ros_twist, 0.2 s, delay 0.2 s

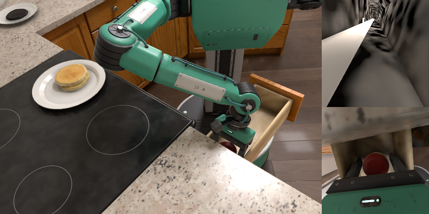R 570 -82 31, 27 -24 -93, -65 -76 1, 76. L 647 250 354, 0 0 -100, 0 -100 0, 110. Camera 1059 -183 788, -68 -10 -73, -4 99 -10

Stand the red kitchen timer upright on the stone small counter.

right_twist: {linear: {x: 0.000, y: 0.000, z: 0.000}, angular: {x: 0.00, y: 0.00, z: 0.00}}
right_gripper: {position: 0.076}
left_twist: {linear: {x: 0.000, y: 0.000, z: 0.000}, angular: {x: 0.00, y: 0.00, z: 0.00}}
left_gripper: {position: 0.110}
